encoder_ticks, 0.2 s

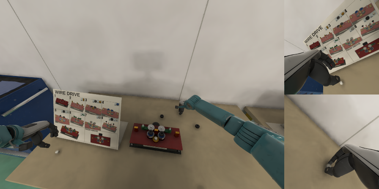R joints 57 36 -62 57 39 -47 43, 632 -359 16, 0 1 -100, 97 -25 0, 4, tips 15 33 125, 16 60 126, 6 44 75. L joints 68 89 -79 129 51 -54 54, 408 371 165, 0 1 -100, -100 0 0, 33, tips 16 -23 125, 24 -70 126, 7 -70 126. Torso joints 378. Base. Camera 131 -9 598, 79 -9 -61, -11 -99 0
2700,2462,1342,2697,2488,1511,2539,4,15,33,125,16,60,126,6,44,75,2824,3061,1154,3517,2623,1438,2657,33,16,-23,125,24,-70,126,7,-70,126,378,0,0,2048

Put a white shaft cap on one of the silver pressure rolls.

2701,2465,1343,2703,2488,1506,2539,0,16,42,122,17,52,124,6,43,72,2824,3061,1155,3517,2623,1438,2657,32,15,-23,125,24,-70,126,7,-71,126,378,0,0,2048
